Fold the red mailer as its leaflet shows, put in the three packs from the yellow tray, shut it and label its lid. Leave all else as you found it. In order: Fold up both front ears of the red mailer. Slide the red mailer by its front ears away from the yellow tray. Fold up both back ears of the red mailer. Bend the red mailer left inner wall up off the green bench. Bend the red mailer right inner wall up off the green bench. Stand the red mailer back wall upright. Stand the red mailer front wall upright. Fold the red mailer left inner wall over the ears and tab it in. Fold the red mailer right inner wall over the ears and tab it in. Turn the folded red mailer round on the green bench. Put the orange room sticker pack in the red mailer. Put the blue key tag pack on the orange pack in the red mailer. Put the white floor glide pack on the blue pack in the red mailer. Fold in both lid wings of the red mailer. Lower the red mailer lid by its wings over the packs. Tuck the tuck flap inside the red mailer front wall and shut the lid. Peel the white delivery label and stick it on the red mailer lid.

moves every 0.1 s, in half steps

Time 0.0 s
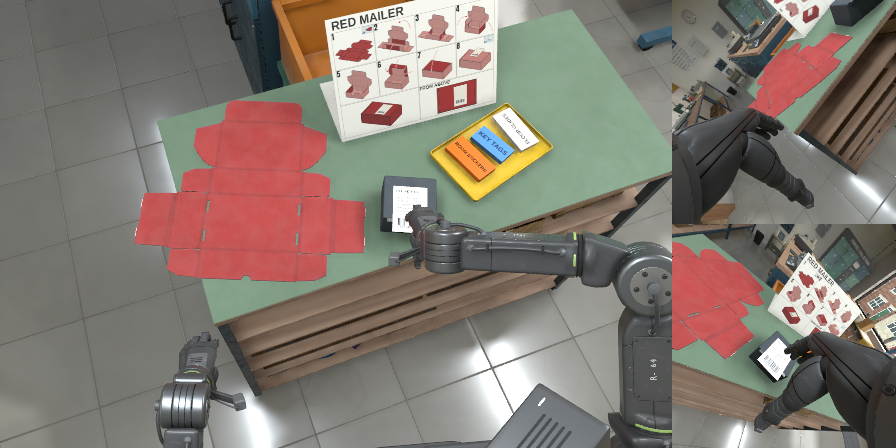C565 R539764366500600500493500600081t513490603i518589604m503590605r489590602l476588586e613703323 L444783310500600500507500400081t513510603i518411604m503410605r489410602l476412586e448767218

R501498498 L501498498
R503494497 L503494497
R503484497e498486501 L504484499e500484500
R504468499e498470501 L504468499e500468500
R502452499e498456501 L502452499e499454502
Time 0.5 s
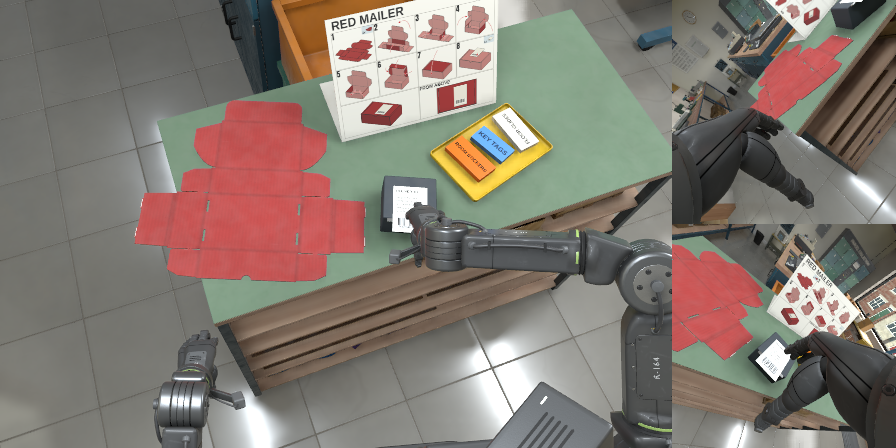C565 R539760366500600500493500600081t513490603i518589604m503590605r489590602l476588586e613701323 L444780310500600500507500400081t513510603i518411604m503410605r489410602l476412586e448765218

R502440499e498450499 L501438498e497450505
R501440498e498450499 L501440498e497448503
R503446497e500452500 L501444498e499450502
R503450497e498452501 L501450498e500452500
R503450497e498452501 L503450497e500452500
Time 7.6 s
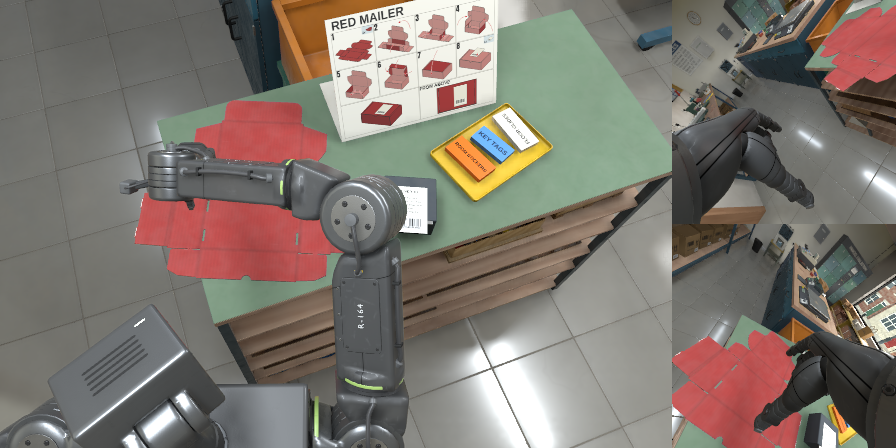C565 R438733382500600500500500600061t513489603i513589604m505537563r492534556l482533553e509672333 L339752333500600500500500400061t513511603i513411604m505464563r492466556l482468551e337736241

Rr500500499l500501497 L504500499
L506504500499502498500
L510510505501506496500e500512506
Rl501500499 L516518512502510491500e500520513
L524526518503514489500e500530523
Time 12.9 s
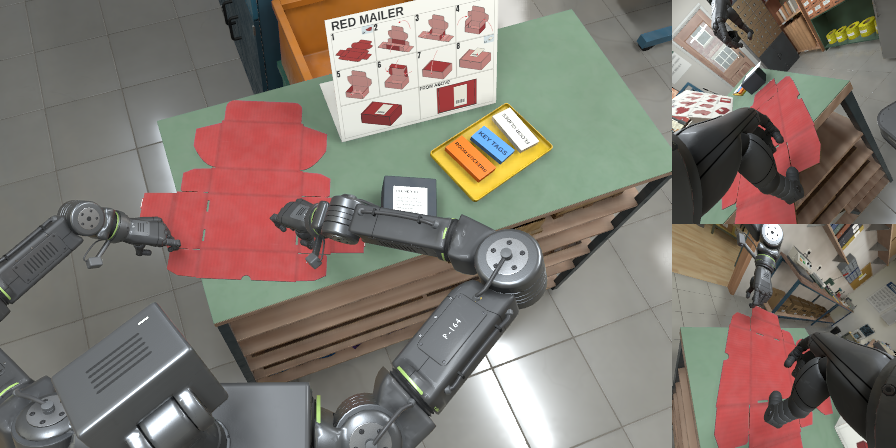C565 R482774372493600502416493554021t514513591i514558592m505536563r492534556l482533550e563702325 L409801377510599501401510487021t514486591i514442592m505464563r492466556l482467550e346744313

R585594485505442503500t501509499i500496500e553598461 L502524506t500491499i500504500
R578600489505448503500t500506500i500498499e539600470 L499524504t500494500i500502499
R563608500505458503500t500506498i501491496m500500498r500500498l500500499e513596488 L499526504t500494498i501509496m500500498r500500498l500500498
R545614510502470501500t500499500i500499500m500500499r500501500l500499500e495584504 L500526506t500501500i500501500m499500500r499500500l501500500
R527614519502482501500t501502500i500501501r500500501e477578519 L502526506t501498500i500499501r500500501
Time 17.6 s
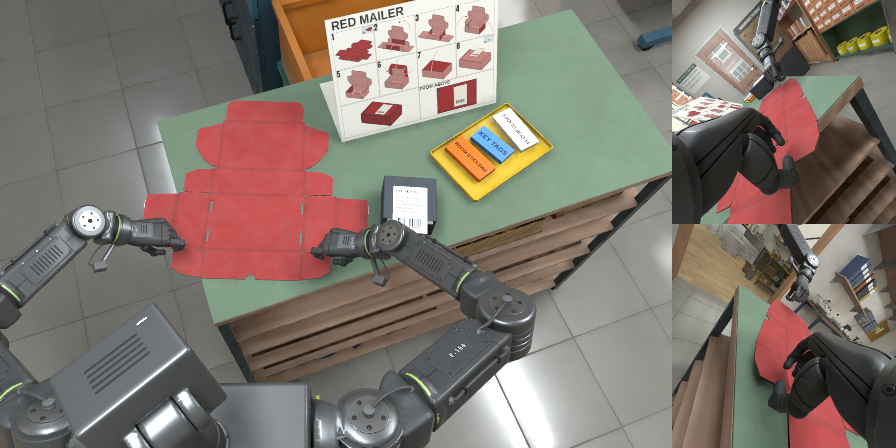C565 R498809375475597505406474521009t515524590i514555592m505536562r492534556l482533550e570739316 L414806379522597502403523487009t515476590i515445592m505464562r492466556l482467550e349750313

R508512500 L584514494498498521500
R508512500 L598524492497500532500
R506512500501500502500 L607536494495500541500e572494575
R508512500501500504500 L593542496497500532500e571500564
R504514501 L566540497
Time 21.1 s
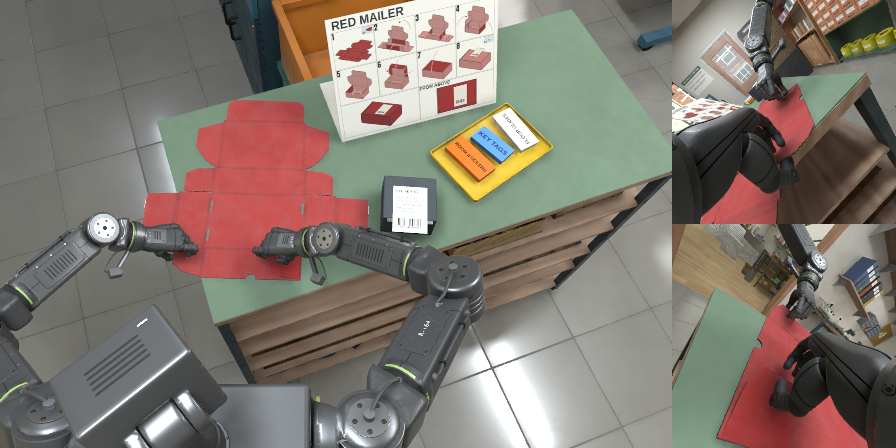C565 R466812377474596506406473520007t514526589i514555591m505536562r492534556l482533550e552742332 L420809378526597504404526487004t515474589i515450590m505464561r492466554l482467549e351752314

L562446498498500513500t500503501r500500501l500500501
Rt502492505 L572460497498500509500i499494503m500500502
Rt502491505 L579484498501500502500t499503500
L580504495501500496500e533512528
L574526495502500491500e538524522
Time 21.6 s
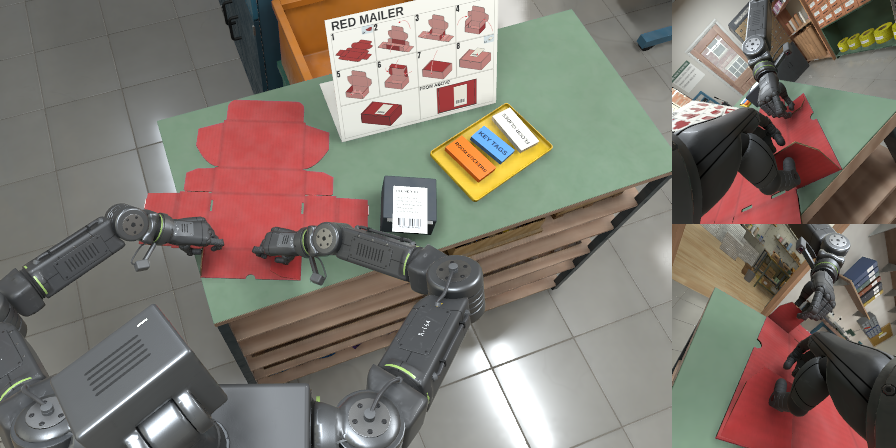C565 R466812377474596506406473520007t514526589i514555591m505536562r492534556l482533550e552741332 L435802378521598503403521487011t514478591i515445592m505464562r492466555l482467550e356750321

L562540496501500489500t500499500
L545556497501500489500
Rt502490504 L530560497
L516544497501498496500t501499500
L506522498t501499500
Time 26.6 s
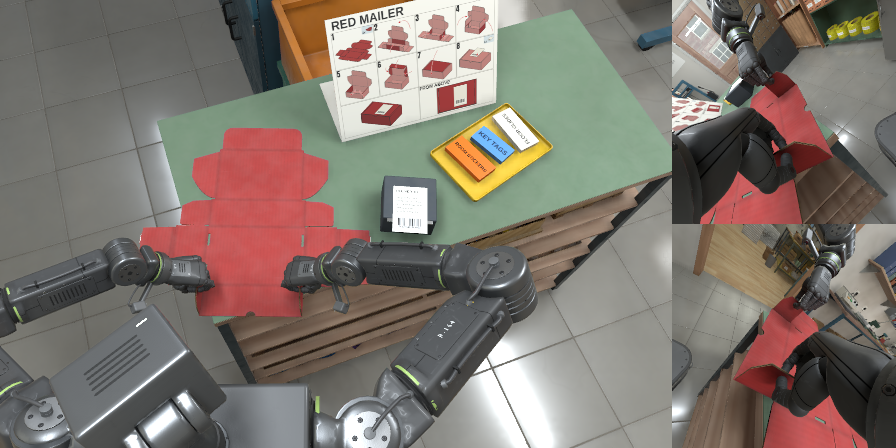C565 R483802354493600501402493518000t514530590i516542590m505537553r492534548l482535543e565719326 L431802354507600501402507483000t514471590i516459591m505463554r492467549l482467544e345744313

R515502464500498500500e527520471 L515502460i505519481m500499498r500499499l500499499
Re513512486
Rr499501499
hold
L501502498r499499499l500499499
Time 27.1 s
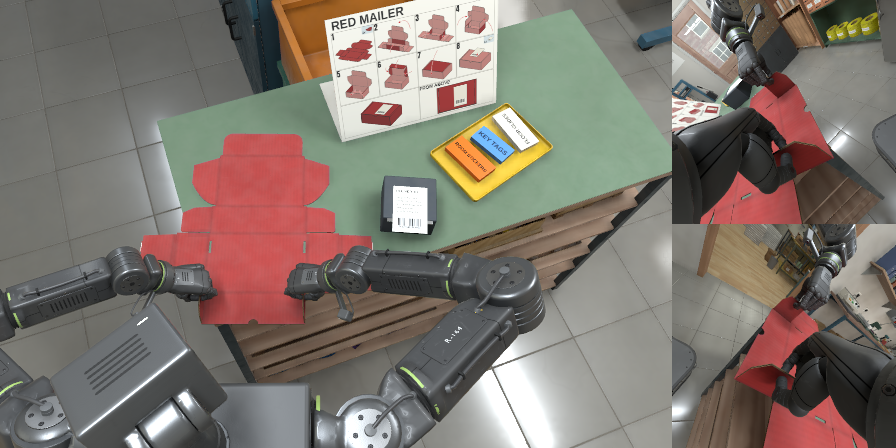C565 R484802351493600501402493517000t514530591i516542590m505537553r491535547l482535543e568721322 L433802351506600501402506483000t514471590i516459591m505462552r492466548l482466543e345744312

hold
Rt503516490i503487490r500501500 Lt503483490i504515487
R494502495t501505498i501496498r500501500 L506500498t501495498i501505497r501500500l500501501
R486502496t500499500i500501500r500499500e495510506 L510500499t500501500i500499500r501501501
R482500497500502500500t500498500r500499500e493514506 L513500500t500502500
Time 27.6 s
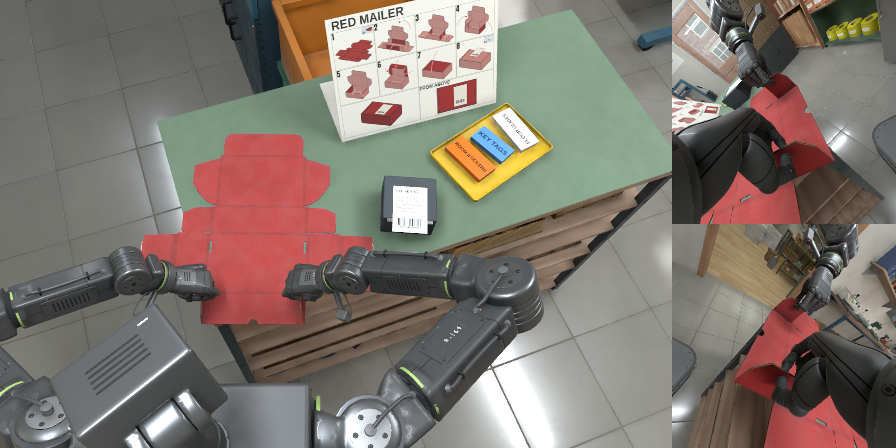C565 R483802351493600501402493517000t514530590i517542591m505537553r491535547l482535543e568722323 L434802351506600501402506483000t514472590i516459591m505462552r492466548l482466543e345744312

R485490500t500497500i499502500e495512504 L509490503502502499500t500502500i500498501
R503456510t500497500i499503500 L493456512t500503500i499498501
R523430527502500501500t500494500i499508500m500500502r500500501l500500501 L475430528504500499500t500506500i499492501m500501502r500500501l500500501
R540446559507500502500t500494500i499510500r500499503l500498502 L459446560508500498500t500507500i498488500m500501505r500501502l501501503
R547482588511500503500t500497500i499509501m500499506l501497503 L452482591512500497500t501504500m500501507r499500504e503486512
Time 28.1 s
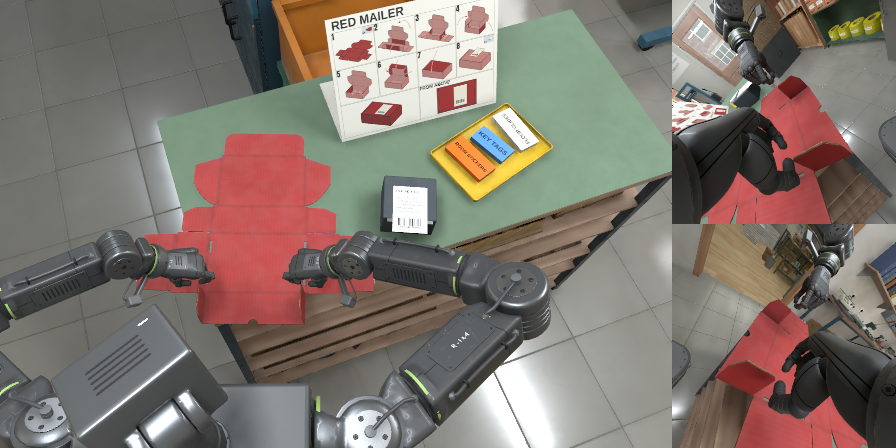C565 R487793358493600504402492517009t514523590i515552591m505537555r491534549l481534544e570720320 L430793358507600504402508484010t514479590i515449592m505463555r492467550l482467545e344741313

R549510611513500502500i499505501m500499506r500499506l501499504 L451510615512500497500t500499500m500501506l500501505e518500524
R552520620513500502500t500501500m500499506l501500503 L449518624514500498500t501497500m500500505
R552522620513500502500m500500504l500500502 L447522624514500498500m500500503r500500502
R552522618515500502500l500500501 L448524620516500497500m500500502
R550526612515500502500r500500501l500500501e465544529 L452532614516500497500r500500502
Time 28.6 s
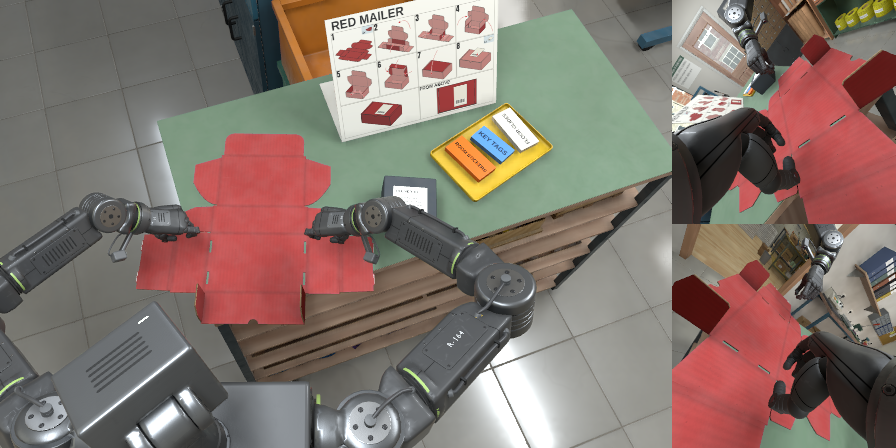C565 R498798385491599513402489516009t514524590i514555592m505536562r491533554l482533548e567728322 L419798386510599513402512485010t515476590i514445592m505463562r492466554l482468549e349743318

R544540608513500502500l500500501e453548537 L459544608514500498500r500500502
R527568592l500500501 L476570588
R511586572506502500500l500500501 L490584565
R502568541 L498564534
R500536515 L501532510
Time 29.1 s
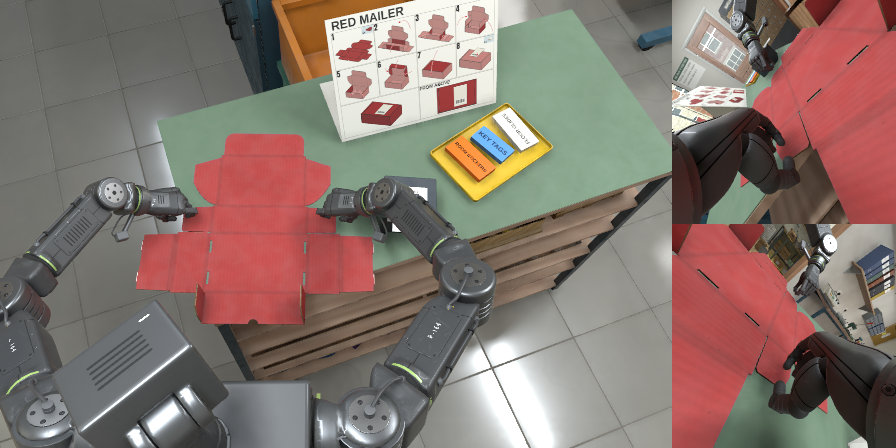C565 R503811402489598517402486516009t514524590i514555592m505536562r492533555l482533550e556740330 L415812403511598517402514486009t515476590i514445592m505464562r492466555l482468550e362751326

hold
hold
hold
R501516498 L502512501504502486500
R501528496498502501500 L507522502507506473500
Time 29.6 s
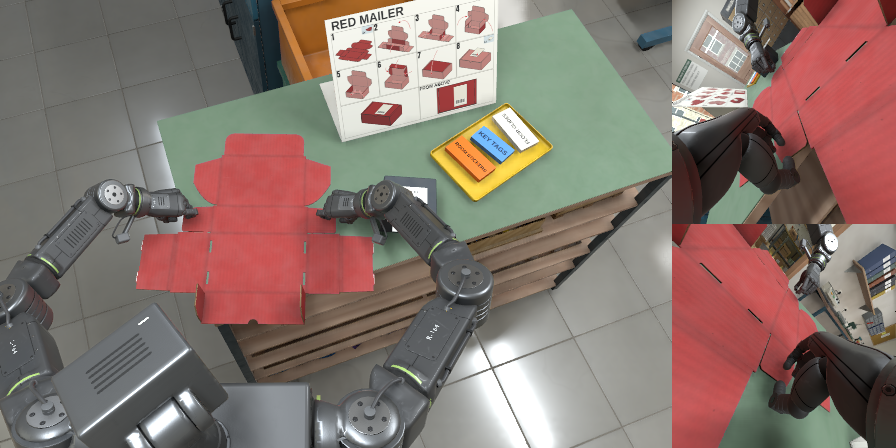C565 R503813402490598518402487516009t514524590i514555592m505536562r492533555l482533550e555742330 L415813403515597519403518487009t515476590i514445592m505464562r492466555l482468550e363753326

R490526495 L516520499505506475500
R478512496 L524510497
R478506496 L524500497500500500500
R484502496t501500501 L516498497498498507500t500499500
R489488497502498506500 L512486499498498507500e494480508
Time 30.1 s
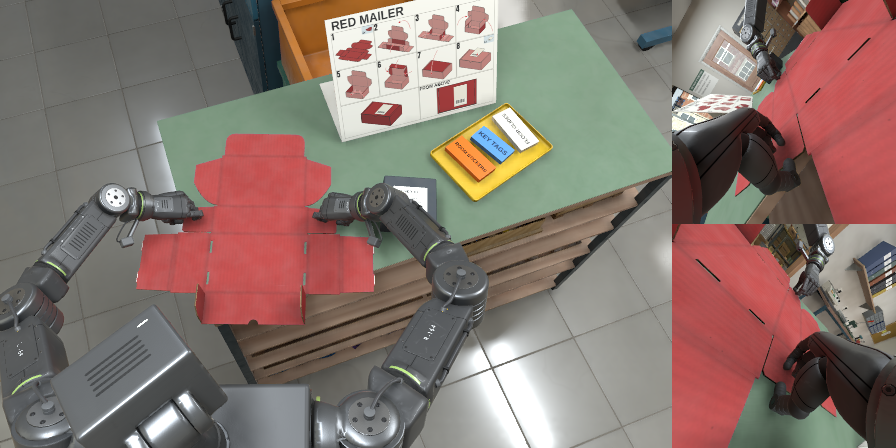C565 R500815401490598517402487517010t513523591i515554591m505536562r492533555l482533550e553743330 L418814403521596520404524488012t514479592i514445592m505464562r492466555l482468550e367756326

R489472499501498512500t502501501i499502501 L510472499e490476507
R487458498503496518500i500501501 L514458498500500500500t500496498
R482450495504496520500t502504498i500500501 L517452495501502496500t501495497
R479454494503496518500t502506497i500499500 L521456494502502491500t501494497
R484466496503498516500t502507496 L515464495501502489500t501494497
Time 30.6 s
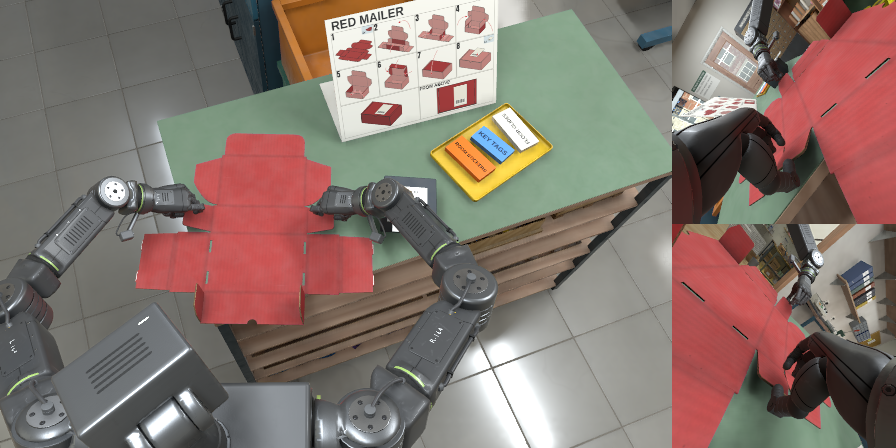C565 R498806401478596519404475514013t514520592i514555592m505536562r492533555l482533550e556743328 L421806403523595520404526489012t513479591i514445592m505464562r492466555l482468550e363752326

R514496498t502508496e502506493 L489482497t502494497
R545522497 L462496499t502494498
R548524498t501504499 L460502499
R528512496t499499501 Lt500500501
Rt499497501 L493498496t499503502
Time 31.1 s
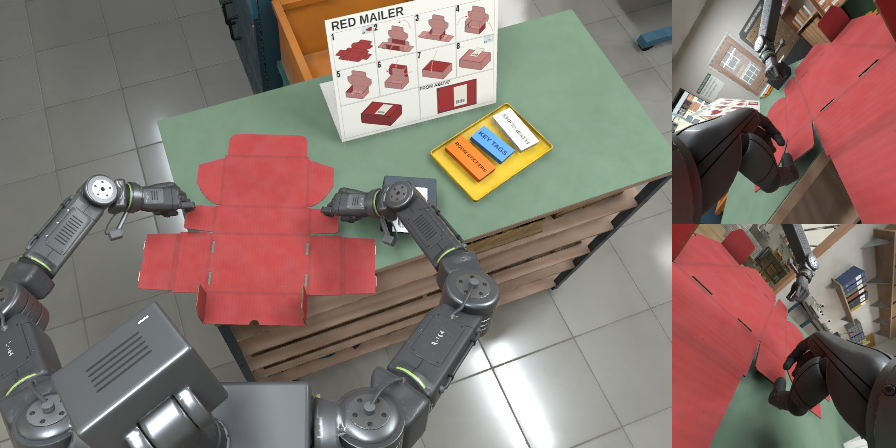C565 R504809401475595519405472514006t515527590i514555592m505536562r492533555l482533550e557745327 L416805403525595520405528489006t515473589i514445592m505464562r492466555l482468550e362752325

Rt499497501
hold
hold
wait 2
R499496498
hold
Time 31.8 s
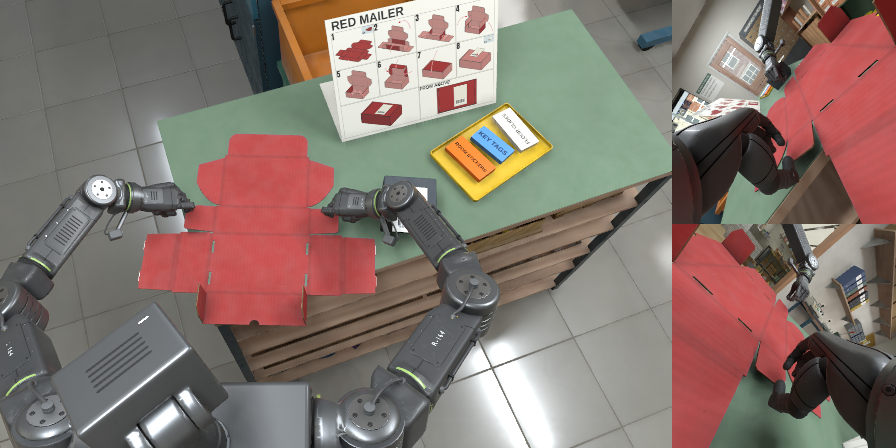C565 R504809401475595519405472514009t515524590i514555592m505536562r492533555l482533550e557745327 L416805403525595520405528489009t514476590i514445592m505464562r492466555l482468550e362752325

hold
hold
R501504498 L527504498500500506500
R503508497 L552508499500500513500
R505512496499502498500 L570512498499498517500
R507512496 L579514498498498521500
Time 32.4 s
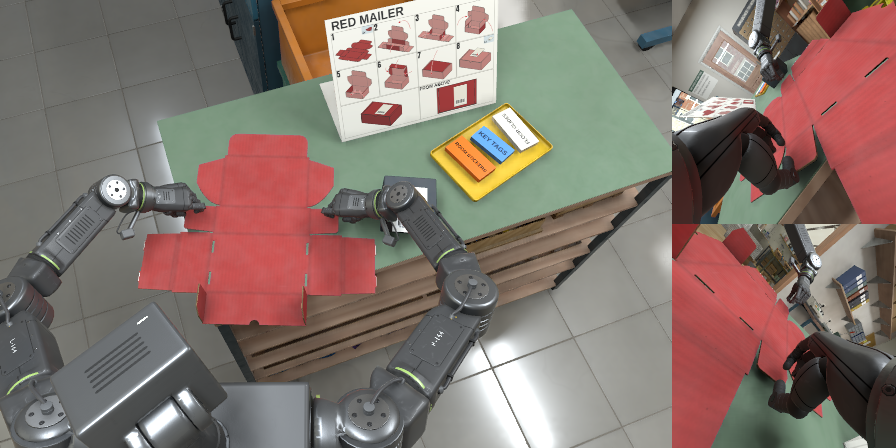C565 R504810401475595519405472514009t515524590i514555592m505536562r492533555l482533550e557745327 L423806403520596520403522489009t514476590i514445592m505464562r492466555l482468550e365752327

R505514494 L593526497495496531500e557482546
R505512494 L606536498495494539500e580476558
R503512497499500498500 L593542497497494532500
R501512498 L566540497
R487512498501500504500 L534526494
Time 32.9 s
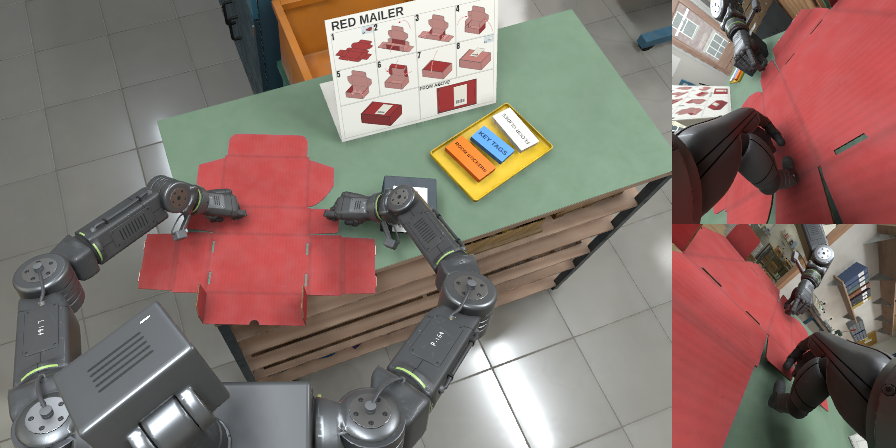C565 R506813401476595519405473515009t515524590i514555592m505536562r492533555l482533550e556747327 L442814403497599517401500485008t514476590i515447591m505464562r492466555l482468550e378749337

R470508496503500510500
R460502497 L501512496i499497502
R460496499 Li499496502
R465482500 Lt501501501
R469464501499500496500 Lt501502502i499494503
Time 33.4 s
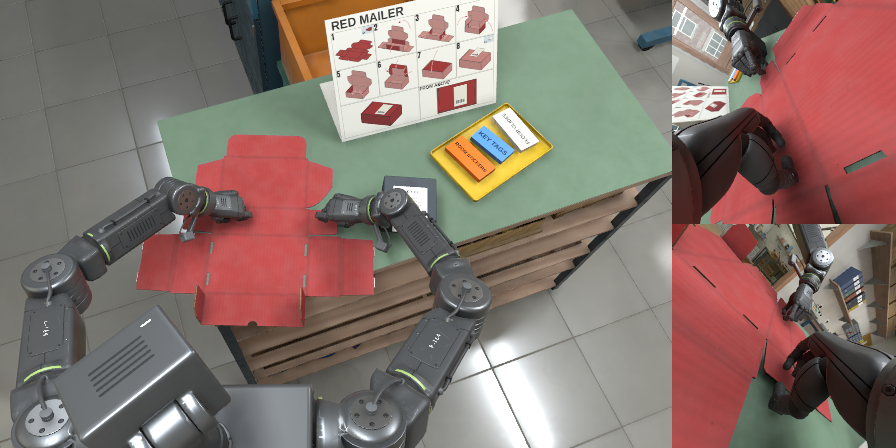C565 R500813401472594520406469515011t514522591i514555592m505536562r492533555l482533550e554749327 L444815403497598517401500485007t514475589i515448589m505464562r492466555l482468550e380750337

R461448501497500490500t501502499
R446442501497502484500t501503499 Li498493504
R429448500498502486500
R423458502499502490500t501503499 Lt502502503i499493505
R421482500499500498500 L497510497i499493505
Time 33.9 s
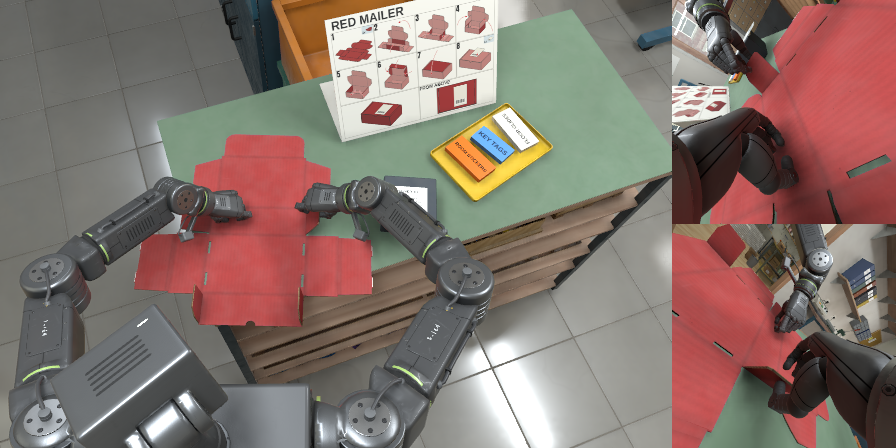C565 R488802401481596519404478516009t514524591i514555592m505536562r492533555l482533550e554740331 L444815403497598517401500485007t514475589i515447590m505463562r492466555l482468550e380750337

R421504500500500506500 Lt502503503i498492505
R427526501501498510500
R437542500501498512500 L494508495t502504503
R456556500503498510500 L479484498i498491505
R471560500502500508500 L456460498499500498500
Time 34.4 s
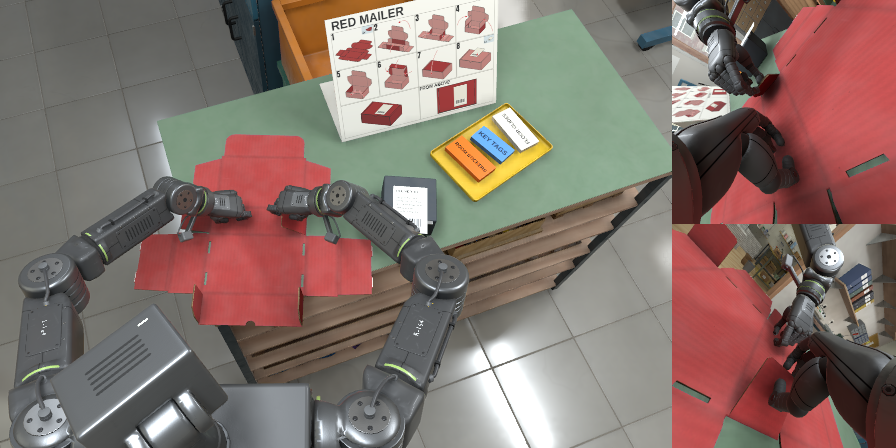C565 R473808402475595519405472515007t515526590i514555592m505536562r492533555l482533550e544747334 L443814403497599517401500485010t515476591i514444592m505463562r492466555l482468550e379749337

R485544498t500499501 L419452501502502485500t501502501
L389458497504504472500t499499498i501503498
Rt500497502 L372482496506506463500t499498498i501506497
Rt501495503 L375506500507508460500i501506497e457534454
Rt502495504 L411530501506506465500
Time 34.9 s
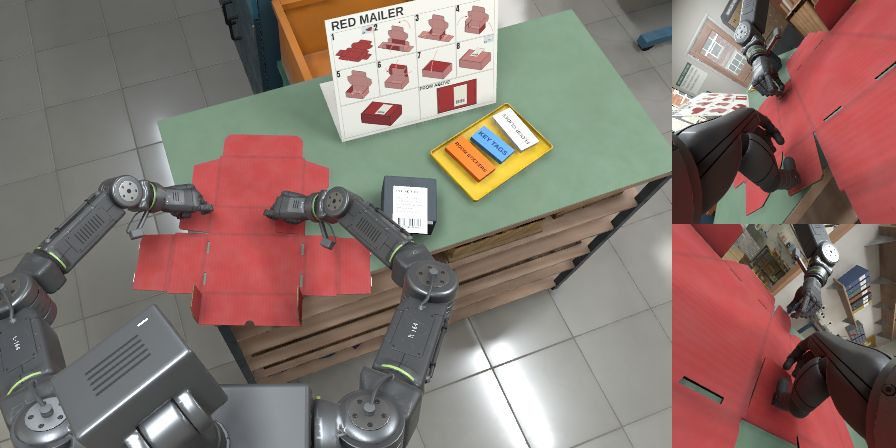C565 R471813402473594520406470515006t513527588i514555592m505536562r492533555l482533550e542751334 L421808403517597519402519489011t515477591i514443593m505463562r492466555l482468550e365751328

Rt502494504 L456542500504504472500
Rt503494505 L499536498
L527520498502502493500
Rt503493505 L539506497
Rt503492505 L543498498500500500500t500497499i501504499
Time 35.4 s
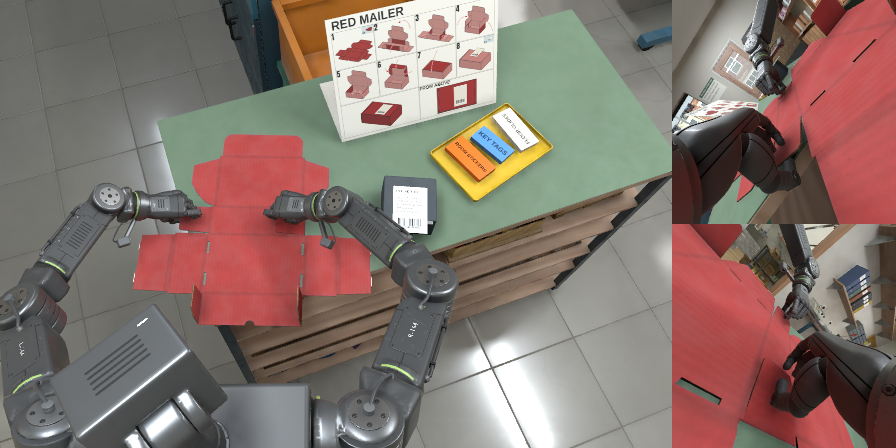C565 R471812402474594520406471515006t514526589i514555592m505536562r492533555l482533550e542751334 L419814403530593521406532491011t515478591i514445591m505463562r492466555l482468550e368757326

Rt503492505 L533484499499498502500t500492497i501508497m500500498r500500498l501499498
Rt503492505 L525466499499498504500t501488495i502512494m500500497
Rt503491505 L529448498499498511500t500501500i500497501m500500501r500500501l501500501
Rt503491505 L543440498498498515500t500505502i499493503
L562446498498498515500t499507503m500500502e504458526
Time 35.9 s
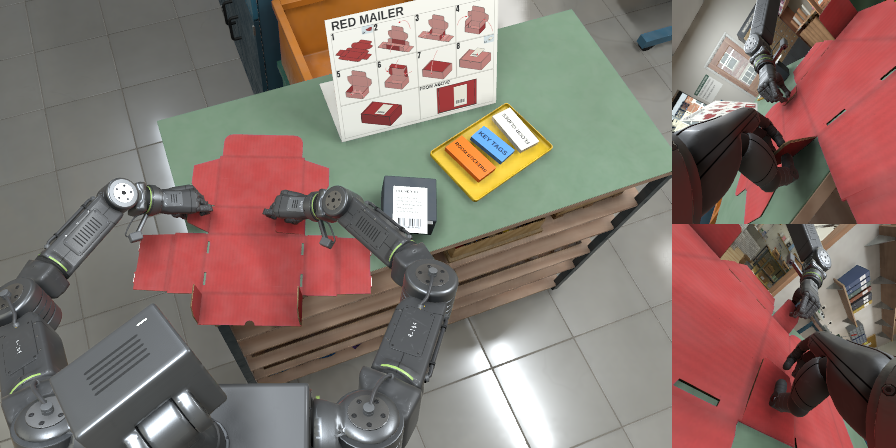C565 R471812402474594520406471515007t514525589i514555592m505536562r492533555l482533550e542751334 L427806403524595520404526490006t515475590i515448591m505464562r492466555l483467550e366753328

Rt504491504 L574460497t499504501m500500501e517466530
L580482497e531488526
Rt504491503 L580504497501502496500t500500499e541510519
L572526497502502491500t501499499
L562542496501502489500t501498499
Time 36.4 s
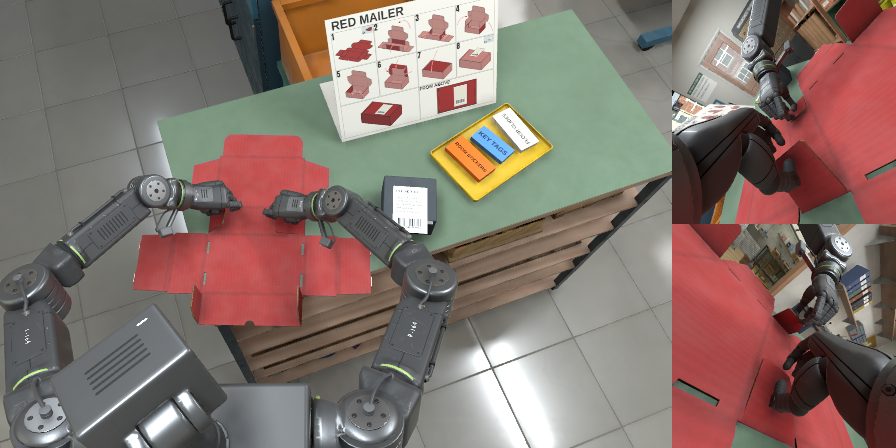C565 R471812402474594520406471515008t514525589i514555592m505536562r492533555l482533550e542751334 L443804403522595520404525490012t514479591i515445592m505464562r492466556l483467550e372751333

Rt504492503 L547554497501500489500
L530560495502500491500t500498499
Rt504492502 L515544495
L506522498t500498500
hold
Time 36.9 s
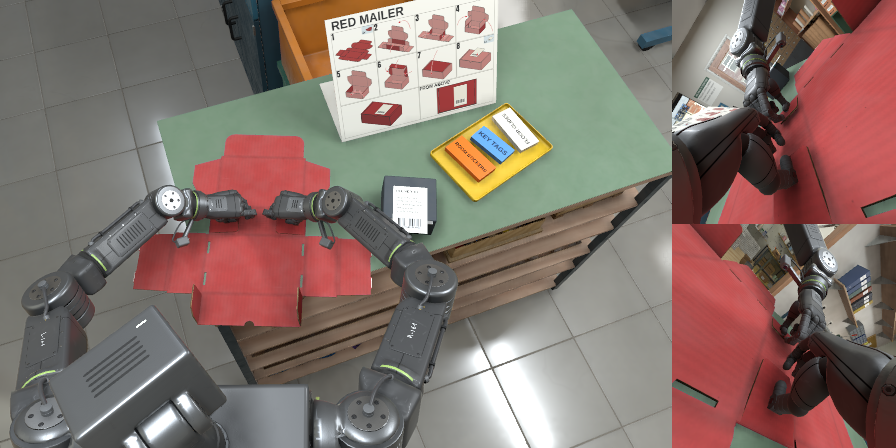C565 R471812402474594520405471515010t514523588i514555592m505536562r492533555l482533550e541751334 L449812402528594521405530490008t513475587i515445592m505464562r492466556l483467550e379758332

R504506499t504495501 L504510501
R510484499499500498500t504495501e512478505 L498486501499500504500t502502504
R518456499498502494500 L490460501498500509500
R535436498499502488500t501496501 L471438500498498513500t502503504
R546432495497502482500t499499501 L453432497499498517500t501502502
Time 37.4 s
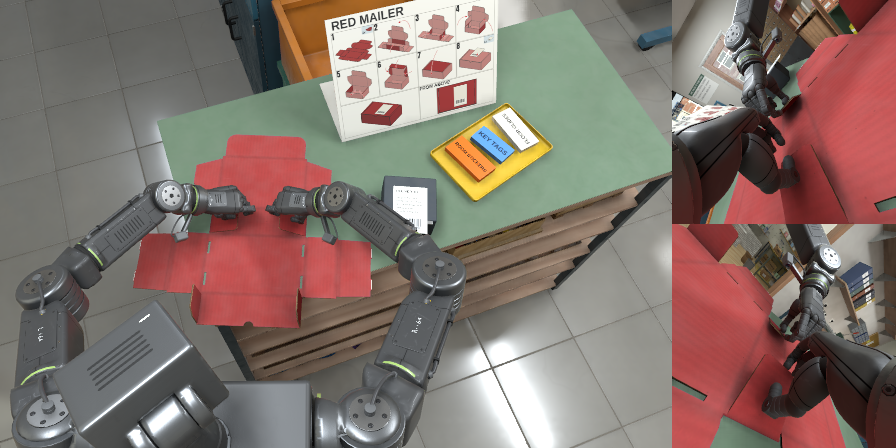C565 R474807402477596519405474516015t518518589i514555592m505536562r492533555l482533550e546744335 L448807403523595520404525490009t515476591i515445592m505464562r492466556l483467550e376754333

R558450491497502482500t497505501 L438450495498498515500t500501500e457452502
R563470494496502487500t497507500 L434472496498498513500t499500499
R553488497497502488500 L446488499497498511500
R540496501497502490500t499503500 L463496501497498511500
R521498500498502492500
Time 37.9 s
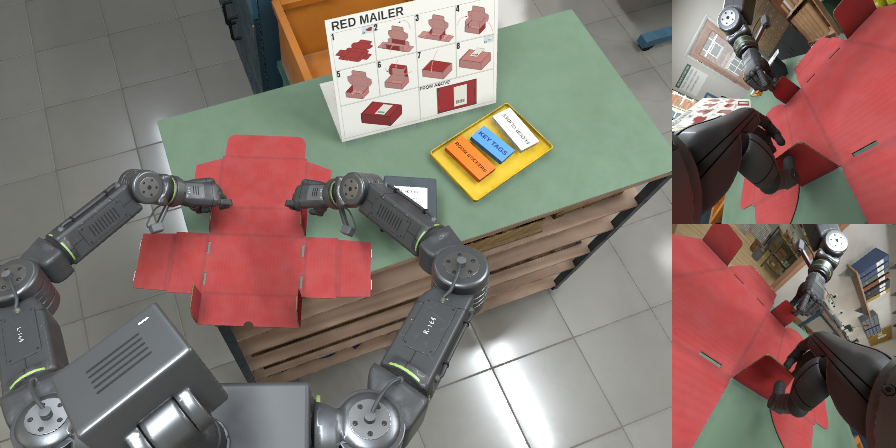C565 R485800401488598517403485517010t515523590i514555592m505536562r492533555l482533550e552736333 L436801403513597519402516488010t515476591i515445592m505464562r492466556l483467550e368746333

L493498498
hold
L499498496
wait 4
L501500496
hold
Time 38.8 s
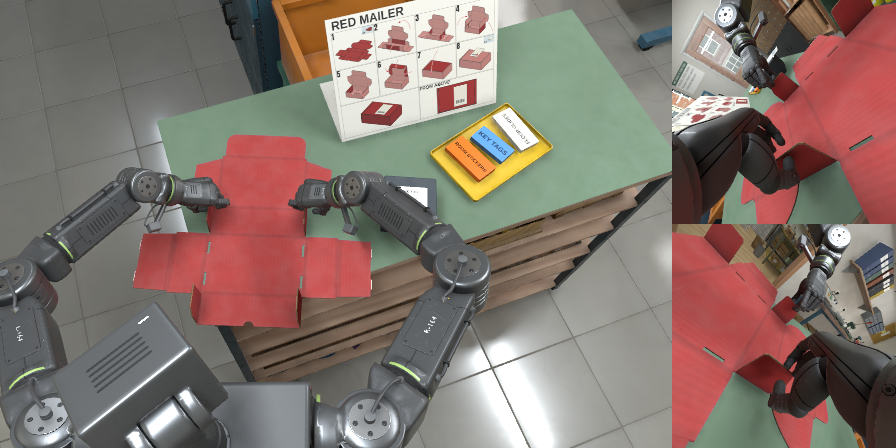C565 R487800402490598517403487518009t515524590i514555592m505536562r492533555l482533550e553735334 L434800403511598518402513487010t515476591i515445592m505464562r492466556l483467550e367745333

hold
hold
R489468484498500499500e503472503 L483468484498500499500
R474442468495500497500 L460442472494500493500
R453444441491502497500 L426448453490502488500
R438474418486502494500 L399476440487504485500
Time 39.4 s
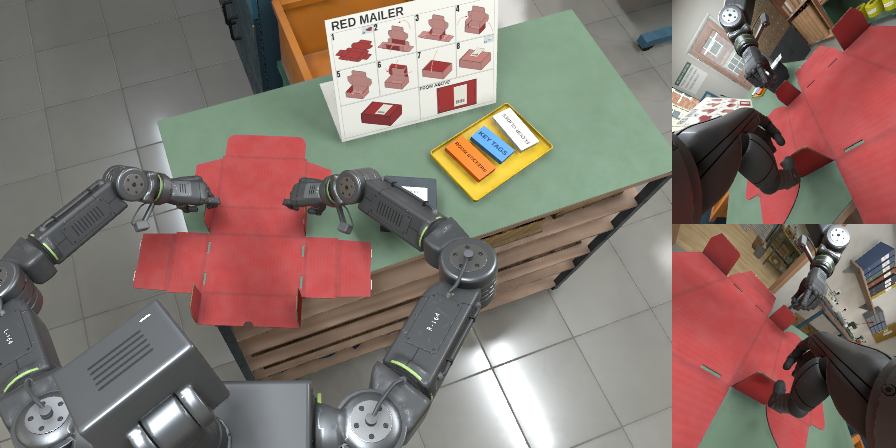C565 R484793397491599514402489519009t515524590i514555592m505536562r492533555l482533550e554728334 L428794399514598516402516487010t515476591i515445592m505464562r492466556l483467550e360743329

R431498408481502493500e486460515 L384500432484504482500
R430510406481502491500 L380512433484504480500
R437532412483502491500 L383530437487504477500e449514434
R445556420486502489500 L386548440491504471500e463522440
R457580433491502490500 L399572447498502465500
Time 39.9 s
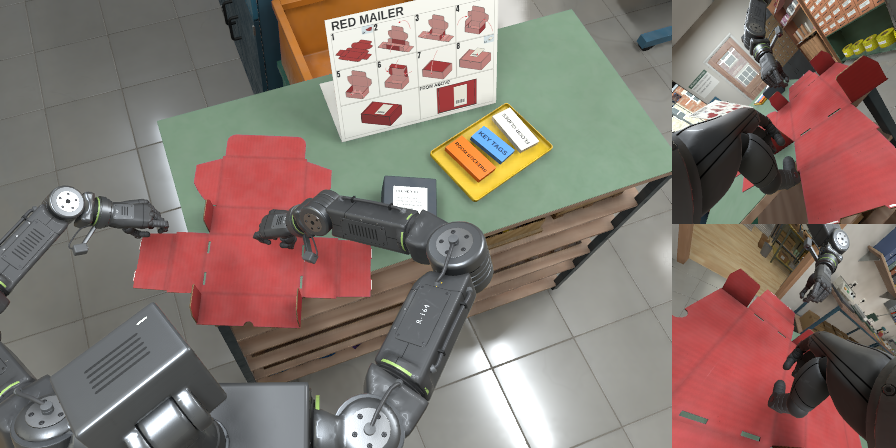C565 R469798377499600502402498522009t515524590i514555592m505536562r492533555l482533550e549721338 L403798384530595505406531488010t515476591i515445592m505464562r492466556l483467550e347745313

R468592447495500491500 L414590457501500462500
R482590466498500492500e454532520 L447594470504500470500
R492576481e466536512 L478584483503500480500
R500546494e481526506 L500554494502500491500
hold
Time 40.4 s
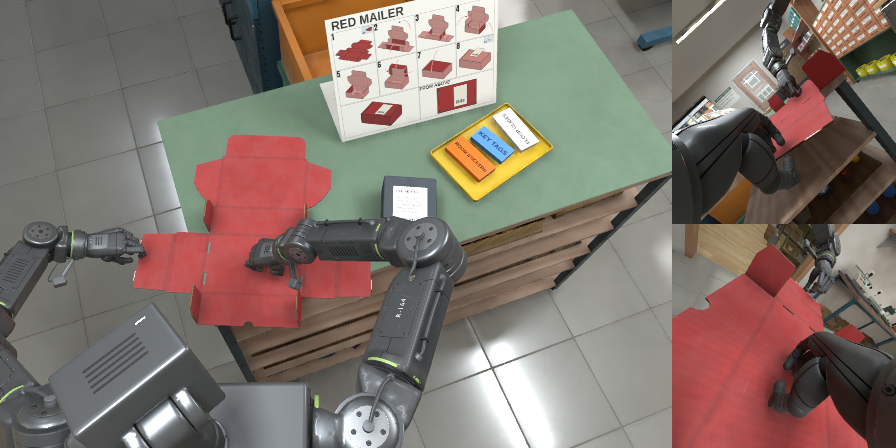C565 R464815371503600499402503522008t515524590i515553590m505536562r492533555l482533550e540726342 L392815379550586506414550489010t515476591i515445592m505464562r492466556l483467550e351757310

L505506496
Rt500502500i500499501
Rt501506498i501495499m500500498r500501498l501500498
Rt501510496i502491497m500500497r500500497
hold
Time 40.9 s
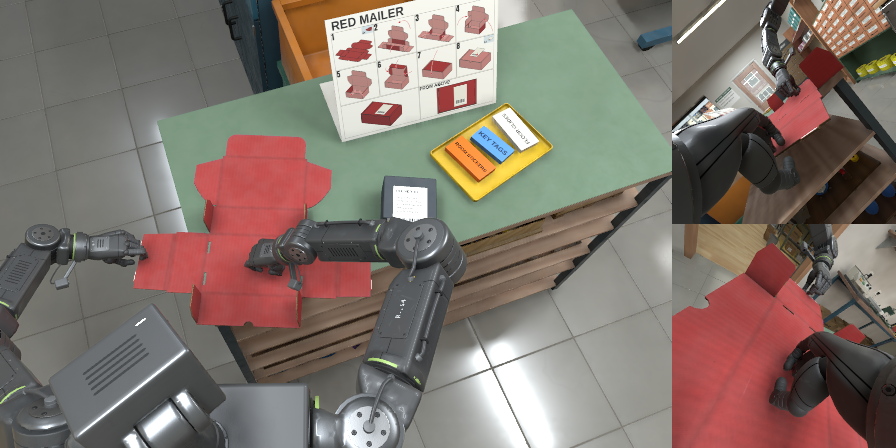C565 R464815371503600499402503522002t515529588i516550588m505536560r492534554l482533548e540726342 L392816378550587506414550489010t515476591i515445592m505464562r492466556l483467550e351757310

Rt500504499i500496500m500500497r500500498l501500498 L502496499
Rt500499502i499502503m500500497r500500498 L504496501
Rt499491504i498510506m500500504r500501503l500500501
Rt499490504i497512506r500501503l500500503
Rt499489504i497513507
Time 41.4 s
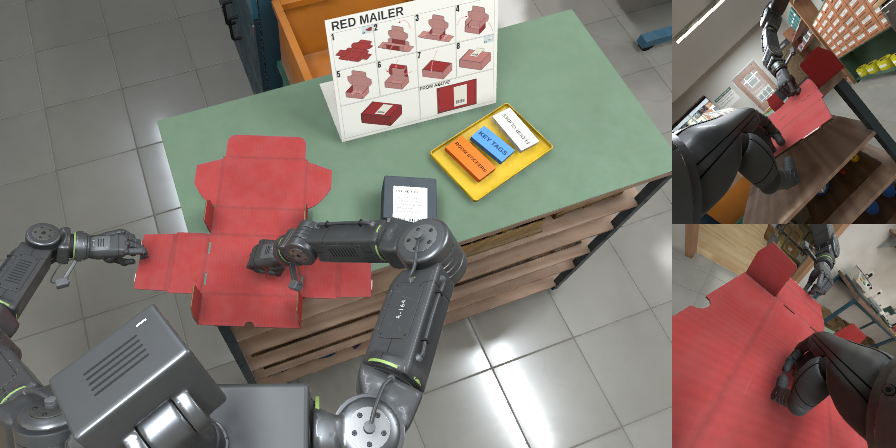C565 R465815370503600499402503522000t515530588i516548588m506536561r492534554l482533548e540726342 L393816379549587506414550489010t515476591i515445592m505464562r492466556l483467550e351757310

Rt499490504i497513507r500500502
Rt499491503i497513506l500500501
Ri497514506 L508500500
Ri497514506 L522500498
L534494496498500507500
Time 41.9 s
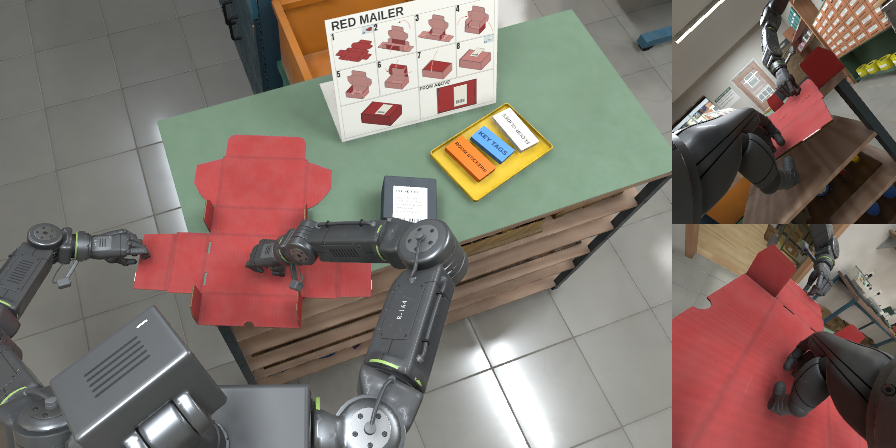C565 R465815370503600500402503522009t514523590i515553590m506536563r492534556l482533550e540726342 L393816379549587507414550489010t515476591i515445592m505464562r492466556l483467550e352757310

Ri497514506 L539484497497500520500
Rt500497501 L535472498496500530500
Rt501498501i497514506 L533462499496500535500
Ri497515506 L537448497496500530500t500498499e476446509
Rt501499501i497515507 L549436498498500521500
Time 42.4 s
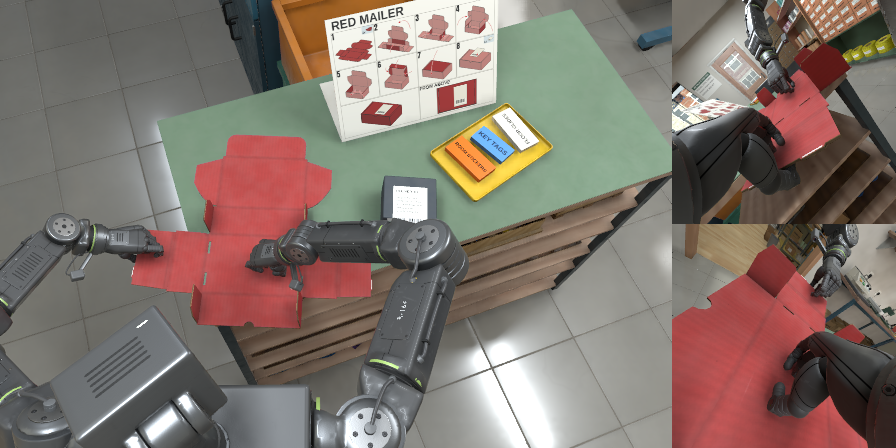C565 R465815370503600500402503522011t514521590i515554590m506536563r492534556l482533550e540726342 L401810378531595504406531488010t515477591i515445592m505464562r492466556l483467550e347750310

Rt501500501 L566430497498500515500
L580428497498500513500
Rt501501500i497516507 L591434496496500516500t500498499
L594444495497500518500t500497499
Rt501502500 L556452498498500515500
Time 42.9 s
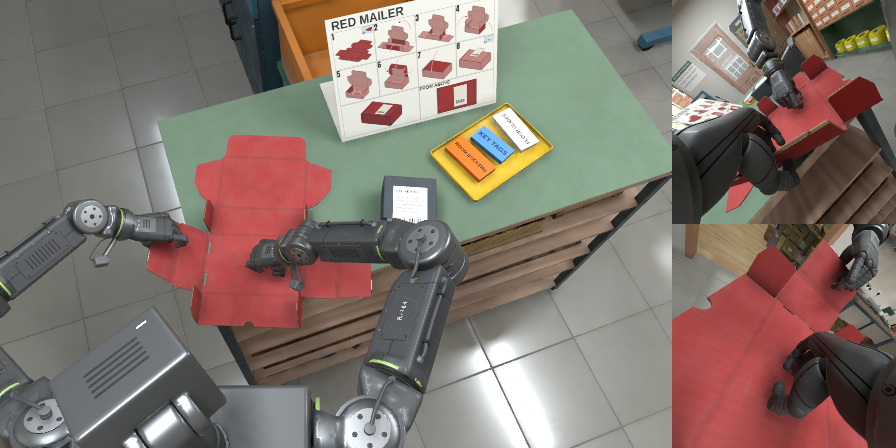C565 R465815370503600500402503522010t515522590i515554591m506536563r492534556l482533550e541726342 L417795377518598503403518487011t514478590i515445592m505464562r492466556l483467550e347742316

Rt500502500 L484458501
R518496499501500502500 L416456506499500498500t501497499e468472468
R551466495502500506500t499501500 L376448505501500489500t501497499e457470452
R589452492502500514500i497513505 L417454502
R622454491505500524500i499501500 L511468495499502504500t501499500
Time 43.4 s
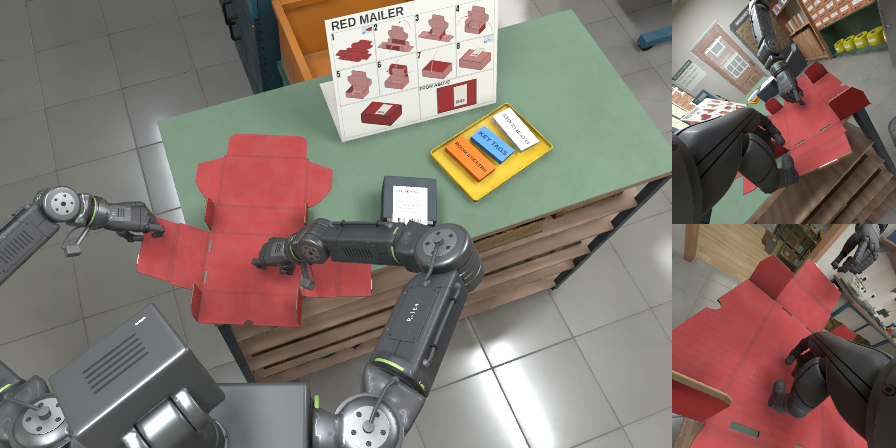C565 R470812370500600500402500522015t515524590i512567597m506536563r492534556l482533550e550725337 L405786378518598502403518487008t515474590i515445592m505464562r492466556l483467550e341736311

R644466487507500529500i502489496 L592498487498502515500t500501501
R657476487508500533500i502487495 L628534481497500520500t500502501
R657480489508500535500i502490496e594546368 L625564480497500520500
R653482488508500535500e570530383 L617578478499500517500
R645498490509500537500t500500499 L614582477498500515500
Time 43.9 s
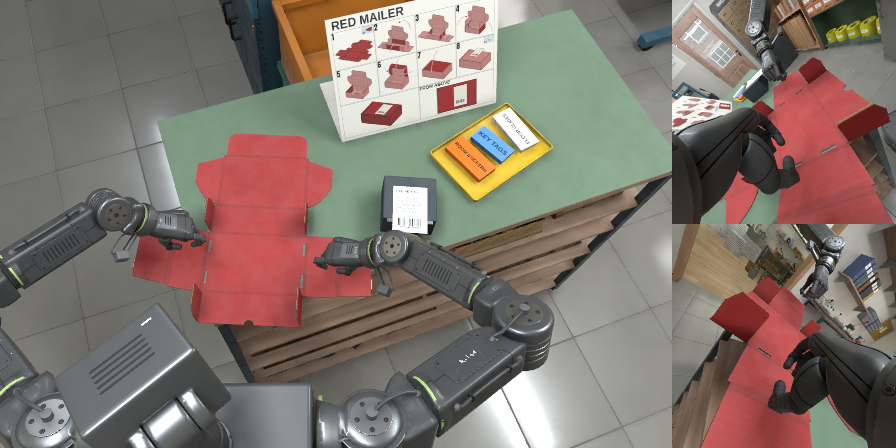C565 R504805367475597505406474521009t514524590i514556592m506536563r492534556l482533550e575735309 L427793375506600500401506487009t515476591i515445592m505464563r492466556l483467550e350739321

R639522492510500541500t501500500e522548427 L614584477500500513500
R613548494509500539500e499568454 L608592478500500513500
R568564497509500529500t500500501e481578477 L595602482501500510500e583546542
R518558497505500517500e474570495 L567590486500500506500
R480536497e478552496 L533556492
